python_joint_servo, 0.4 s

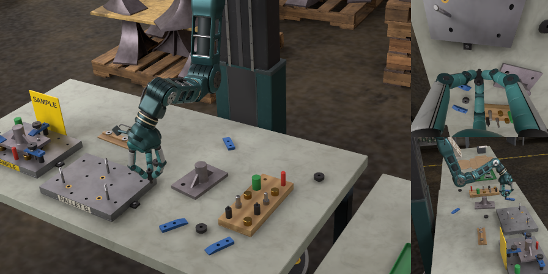R joints -9 8 106 -20 -80 -151, 477 25 109, -1 1 -100, -92 40 1, 13, tips 0 -15 152, 12 7 151, -13 8 152. Torso joints 811. Base. Camera 1520 1020 1080, -68 -51 -52, -56 82 -8
arm.servo_j([-0.152, 0.147, 1.854, -0.348, -1.399, -2.628])
arm.gripper.move(0.013)
arm.move_thumb(0.000, -0.015, 0.152)
arm.move_index(0.012, 0.007, 0.151)
arm.move_middle(-0.013, 0.008, 0.152)
torso.move(0.811)
base.move(0.000, 0.000, 0.000)

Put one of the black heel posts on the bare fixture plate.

arm.servo_j([-0.012, 0.335, 1.567, -0.438, -1.363, -2.456])
arm.gripper.move(0.000)
arm.move_thumb(0.000, -0.007, 0.148)
arm.move_index(0.002, 0.001, 0.146)
arm.move_middle(-0.001, 0.000, 0.145)
